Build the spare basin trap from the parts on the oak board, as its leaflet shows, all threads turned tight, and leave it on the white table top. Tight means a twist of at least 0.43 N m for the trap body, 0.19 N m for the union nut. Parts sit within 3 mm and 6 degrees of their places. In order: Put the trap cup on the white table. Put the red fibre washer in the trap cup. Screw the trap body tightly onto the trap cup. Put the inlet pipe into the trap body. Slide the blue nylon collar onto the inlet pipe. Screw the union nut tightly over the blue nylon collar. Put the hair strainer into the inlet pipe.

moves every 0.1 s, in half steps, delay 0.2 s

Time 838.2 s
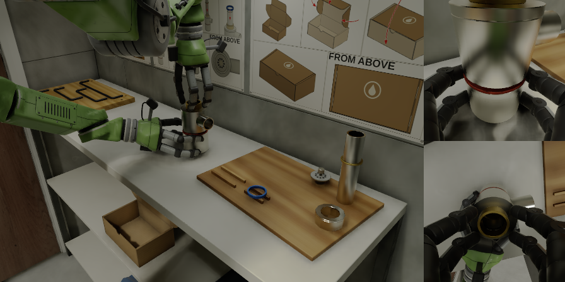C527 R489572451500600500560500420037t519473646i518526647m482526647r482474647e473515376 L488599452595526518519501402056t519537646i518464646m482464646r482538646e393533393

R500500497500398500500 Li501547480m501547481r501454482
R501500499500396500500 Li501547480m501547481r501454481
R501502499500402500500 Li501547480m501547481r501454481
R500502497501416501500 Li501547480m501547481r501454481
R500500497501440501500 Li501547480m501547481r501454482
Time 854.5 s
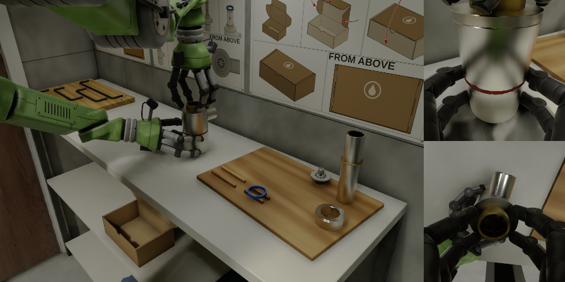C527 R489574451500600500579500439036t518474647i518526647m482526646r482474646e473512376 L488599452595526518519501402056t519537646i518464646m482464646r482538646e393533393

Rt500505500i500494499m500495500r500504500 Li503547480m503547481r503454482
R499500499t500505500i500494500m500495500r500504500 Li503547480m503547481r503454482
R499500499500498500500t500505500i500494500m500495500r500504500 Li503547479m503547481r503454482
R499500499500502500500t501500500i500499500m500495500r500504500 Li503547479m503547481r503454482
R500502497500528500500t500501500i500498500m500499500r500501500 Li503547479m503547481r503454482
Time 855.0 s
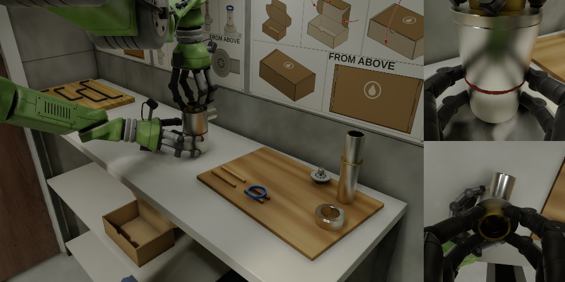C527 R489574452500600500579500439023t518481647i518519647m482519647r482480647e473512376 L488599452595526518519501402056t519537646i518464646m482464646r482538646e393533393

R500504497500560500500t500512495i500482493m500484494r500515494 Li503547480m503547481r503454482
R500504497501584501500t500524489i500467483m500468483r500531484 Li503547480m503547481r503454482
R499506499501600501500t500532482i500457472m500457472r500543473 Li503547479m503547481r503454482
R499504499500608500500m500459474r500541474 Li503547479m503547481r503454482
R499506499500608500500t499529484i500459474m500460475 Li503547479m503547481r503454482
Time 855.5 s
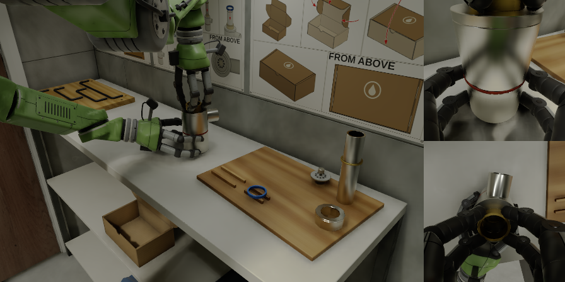C527 R489574452500600501531501405015t519484645i518516645m482516645r482484645e473514376 L488599452595526518518501402056t519537646i518464646m482464646r482538646e393533393

R499506499501608501500 Li503547479m503547481r503454482
R500508497501606501500 Li503547479m503547481r503454482
R500508497500596500500 Li503547479m503547481r503454482
R500508497500582500500 Li503547479m503547481r503454482
R500508497501564501500 Li503547479m503547481r503454482
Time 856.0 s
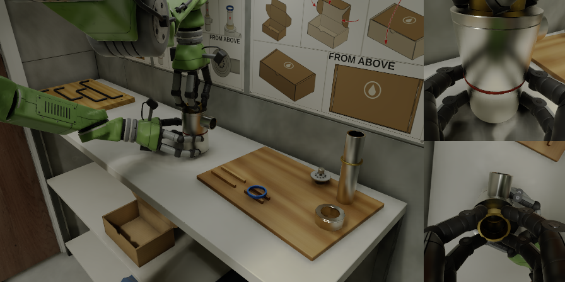C527 R489574452501600500439500421015t520485645i518516645m482515645r482484645e473515376 L488599452595526518518501402056t519537646i518464646m482464646r482538646e393532393

R500508497501548501500 Li503547479m503547481r503454482
R500508497500542500500 Li503547479m503547481r503454482
R500508497500540500500 Li503547479m503547481r503454482
R500508497500540500500 Li503547479m503547481r503454482
R500508497500540500500 Li503547479m503547481r503454482
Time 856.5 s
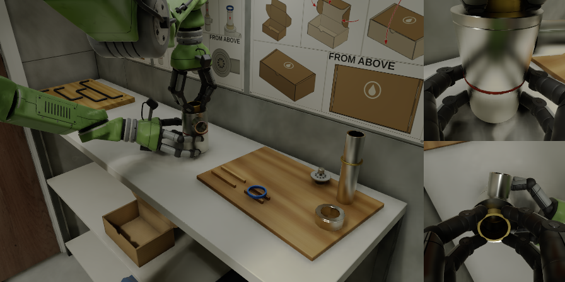C527 R489574452500600500409500459015t520485645i518516645m482515645r482484645e473516376 L488599452595526518518501402056t519537646i518464646m482464646r482538646e393532393

R500508497501540499500 Li503547479m503547481r503454482
R500508497501540499500 Li503547479m503547481r503454482
R500508497501540501500 Li503547479m503547481r503454482
R500508497501540501500 Li503547479m503547481r503454482
R500508497500540500500 Li503547479m503547481r503454482
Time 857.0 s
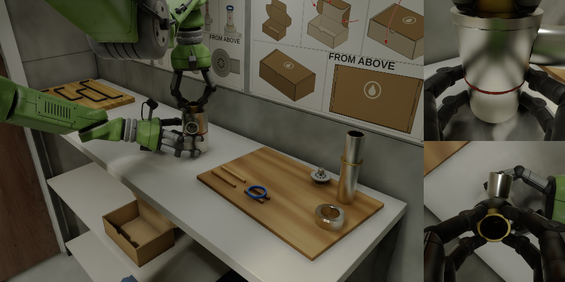C527 R489574452500600500400500495015t520485645i518516645m482515645r482484645e473516376 L488599452595526518518501402056t519537646i518464646m482464646r482538646e393532393

R500506497500540500500 Li503547479m503547481r503454482
R500506497501540499500 Li503547479m503547481r503454482
R500506497501540499500 Li503547479m503547481r503454482
R500506497500540500500 Li503547479m503547481r503454482
R500506497500540500500 Li503547480m503547481r503454482
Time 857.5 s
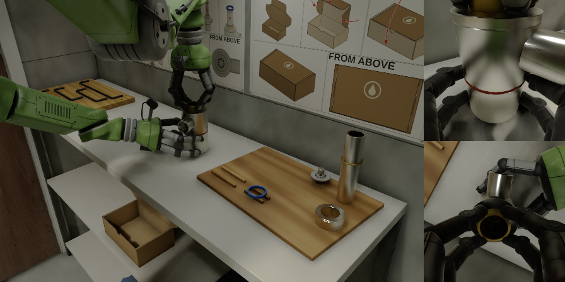C527 R489574452500600500405500531015t520485645i518515645m482515645r482484645e473517376 L488599451595526517518501402056t519536646i518464646m482464646r482538646e393532394

R499500499500488500500 L500498500500500500500i503547479m503548480r503454482
L500498500500498500500t499469490i503547479m503548480r503455483
R501500499 Li503548479m503548480r503455482
Rt497527485i501459474m501462476r501541474 Li503548479m503548480r503454482
Ri501459474m501462476r501540475 Lt500468490i503547479m503548480r503454482
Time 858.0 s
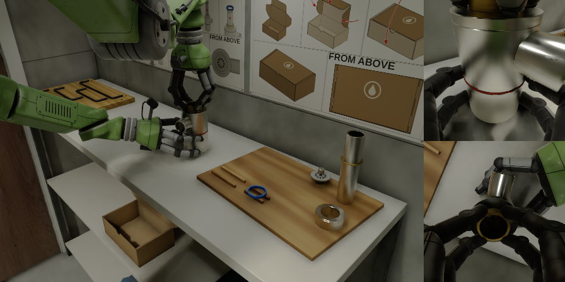C527 R489574452500600500405500532014t520485645i518516645m482514645r482484645e473517376 L488599452595526517518500402056t518536646i518464646m482463646r482537646e393532393

R500500497501506499500i501459474m501462476r501540475 Li503547479m503548480r503454482
R500502497501518499500i501459474m501462476r501540475 Li503548479m503548480r503454482
R500506497500528500500i501459474m501462476r501540475 Li503547479m503548480r503454482
R501508499500532500500i501459474m502461475r501540475 Li503547479m503548480r503455482
R501510499500534500500i502460474m502461475r502540475 Li503547479m503548480r503455483
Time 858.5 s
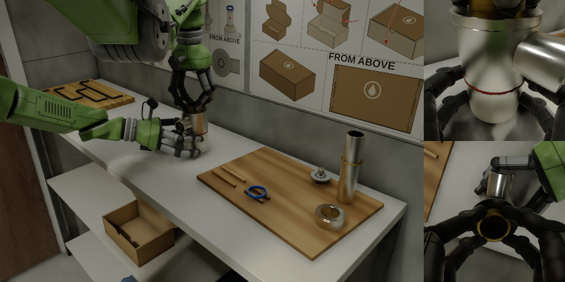C527 R489574452500600500409500542015t519485645i518515645m482515645r482484645e473517376 L488599451595526516517500401056t518536646i518464646m482463646r482537646e393532394

R501510499500536500500i502460474m502461475r502540475 Li503548479m503549479r503455483
R501510499500532500500i502460474m502461475r502540475 Li502548479m503550479r503456484
R503510497500522500500i502460474m502461475r502540475 Lt500470491i502548479m502550479r503456484
Ri502460474m502461475r502540475 Li502549478m502549479r503457484
Ri502459474m502461475r502540475 Li502549478m502550479r502457484
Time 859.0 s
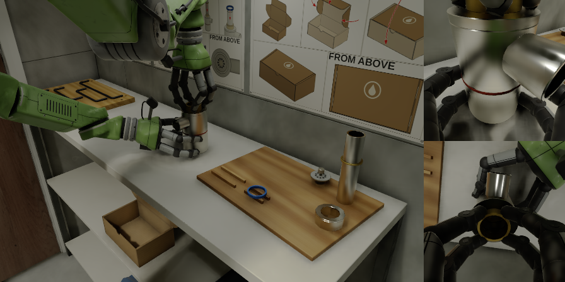C527 R489574452500600500420500560015t519484645i518515645m482515645r482484645e473517377 L488598451595526514514501401056t518535646i518463647m482462647r482536645e394532395

Ri502459474m502461475r502540475 Li502549478m502550479r502457484
Rt499517493i501475489m501476489r501524489 Li502549478m502550479r502457484
R503508497t500502499i500497499m500497499r500503499 Li502549478m502550479r502457484
R503506497t500499500i500501500m500501500r500499500 Li502549478m502550479r502457484
R503502497t500499500i500502500m500501500r500498500 Li502549478m502550479r502457484
R501498496i500501500m500499500r500499500 Li502550477m502550478r502457484
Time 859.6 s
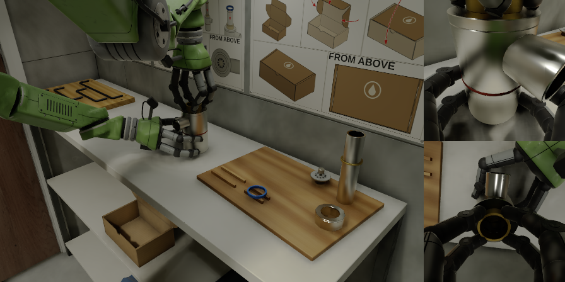C527 R489574452500600500421500561018t519482646i518516646m482517646r482483645e473517377 L488598451595526515515500401056t517535646i518463647m482462647r482536645e394532395

R500494497m500499500r500499500 Li502550477m502550478r502456484
R504484496t500495500i500506500m500505500r500495500 Li502549477m502550478r502456484
R511466489t500493500i500508500m500506500r500493500 Li502549478m502549479r502456484
R529458473t500496500i500505500m500503499r500496500 Li502548478m502549479r502455483
R554462450500502500500t499500500i500501500r500499500 Li502547479m502548480r502454483
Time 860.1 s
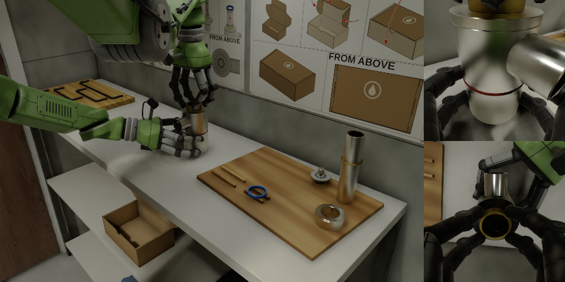C527 R490571451500600500422500563029t519478646i518523646m482523646r482478646e473517376 L488598452595526517517500401056t518536646i518464646m482463646r482537646e393532394

R571470435i500498500m500499500 Li502547479m502549480r502454483
R580478430t500501501r500501501 Li502548479m502548480r502454483
R582482430t500500501 Li502548478m502548480r502454483
R581486428 Li502548478m502548480r502454483
R580488430 Li502548478m502548480r502454483
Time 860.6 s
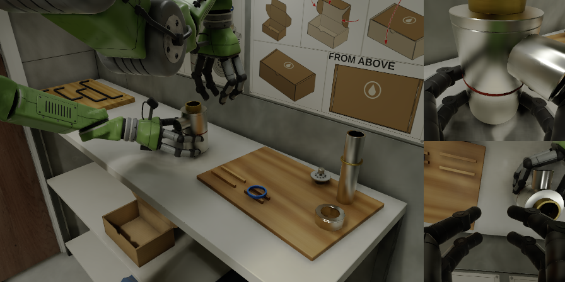C527 R509563435500600501423499564030t519477647i518523646m482523646r482477646e480520365 L488598452595526517518500402056t518536646i518464646m482463646r482537646e393532393

R580488430i500500501 Li502548478m502548480r502454483
R581490428500502500500 Li502548478m502548480r502454483
R581492428 Li502548478m502548480r502454483
R581494428 Li502548478m502548480r502454483
R580496430497502500500 Li501548478m502548480r502454483
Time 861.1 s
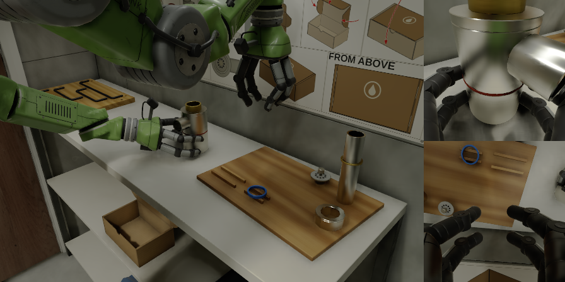C527 R531561416499600502423499564030t518477647i518523647m482523646r482477647e487520356 L488598452595526517518500402056t518536646i518464646m482463646r482537646e393532394

R580494430 Li501548478m501548480r502454483
R580496430 Li501548478m501548480r501454483
R577498432 Li501548478m501548480r501454483
R573500437 Li501548478m501548480r501454483
R560502447 Li501548478m501548480r501454483
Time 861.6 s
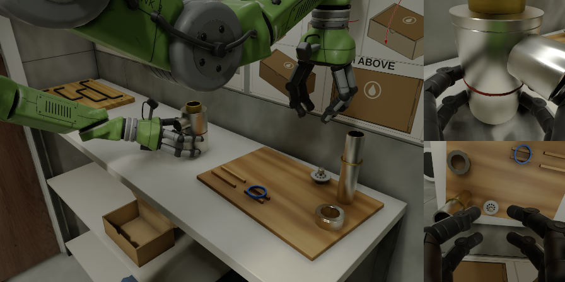C527 R554560397499600501424499565030t518477647i518523647m482523646r482477647e496518350 L488598452595526517518500402056t518536646i518464646m482463646r482537646e393532394

R539506463 Li501548478m501548480r501454483
R520504480 Li501548478m501548480r501454483
R506502491 Li501548478m501548479r501454483
Li501548478m501548479r501454483
Li501548478m501548479r501454483
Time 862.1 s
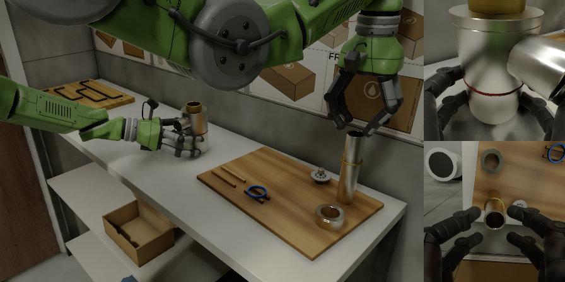C527 R564562388499600501424499565030t518477647i518523647m482523646r482477647e501517347 L488598451595526517518500402056t518536646i518464646m482463646r482537646e393532393

Lt501469490i501548478m501548480r501454483
hold
hold
R494498500
hold
R496498501
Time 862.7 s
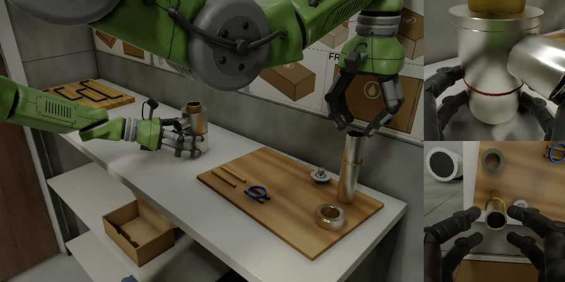C527 R564562388499600500424499565030t518477647i518523647m482523646r482477647e501517347 L488599451595527517518501402056t518536646i518464646m482463646r482537646e393532393

R497498500 Li501548478m501549479r501454483
hold
hold
R500502500 Li501548478m501548480r501454483
R499506501
R499516501
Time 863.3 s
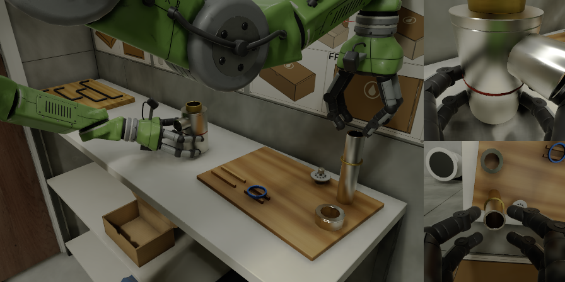C527 R564562388499600500424499565030t518477647i518523647m482523646r482477647e501518348 L488599451595527517518501402056t518536646i518464646m482463646r482538646e393532393

R499528501
R499536501
R497540500
R499538499
R499532499500502497500
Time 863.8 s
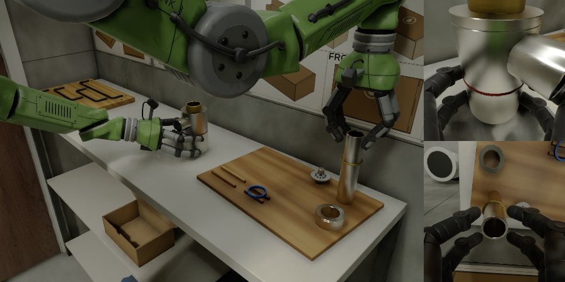C527 R564570389499600500424499565030t518477647i518523647m482523646r482477647e501520347 L488599451595527517518501402056t518536646i518464646m482463646r482538646e393532393

R497522500
R497512500501500499500t500503500i500497500m500499501r500502500 Li501548478m501548479r501454483
R497506497t500505500i500494500m500496501r500505500
R497500497t500505500m500496500r500505500
Rt500505500i500494500m500494500r500505500
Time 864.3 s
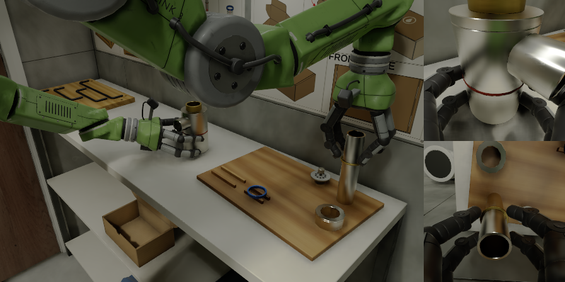C527 R564576389500600500424500566025t518480647i518521647m482522647r482479647e500522347 L488599451595527517518501402056t518536646i518464646m482463646r482538646e393532393

Rt500505500i500494500m500494500r500505500
Rt500505500i500494500m500495500r500505500
Rt500505500i500494500m500494500r500505500
Rt500505500i500494500m500494500r500505500
Rt500501500i500499500m500497500r500501500
